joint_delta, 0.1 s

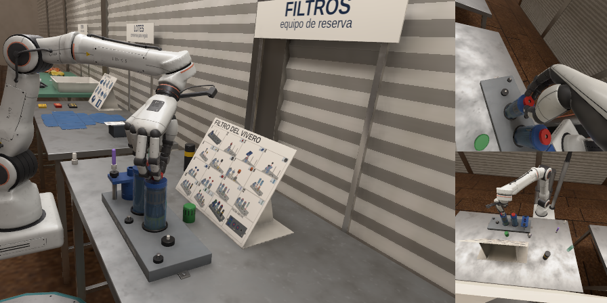R joints 35 9 87 -75 117 67, 385 -389 192, 0 -1 -100, -78 -62 0, 23, tips 20 46 176, 35 89 178, 9 91 178, -15 61 80, -31 60 72. Torso joints 378. Base. Camera 84 -1154 507, 53 79 -29, 84 -53 9

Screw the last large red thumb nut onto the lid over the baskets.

R507539450464596507485t505526491i497486495m499485494r500501500l501499500 B500500500
